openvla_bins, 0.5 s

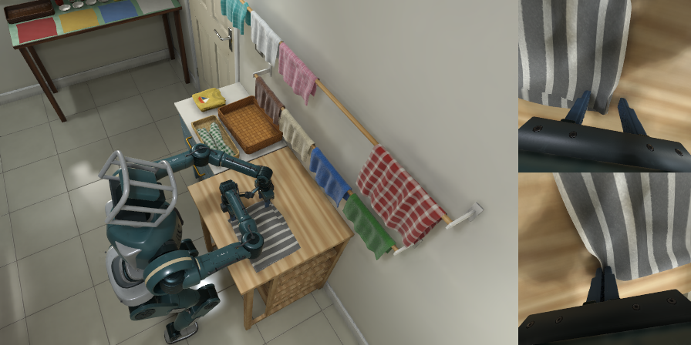R -125 214 1687, 5 71 71, 48 60 -64, 3. L 24 138 1743, 0 61 79, -48 -70 54, 50. Base. Camera 1510, 3 -59 -81

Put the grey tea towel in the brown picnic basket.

128 128 128 128 128 128 8 128 131 132 130 127 129 116 128 128 128
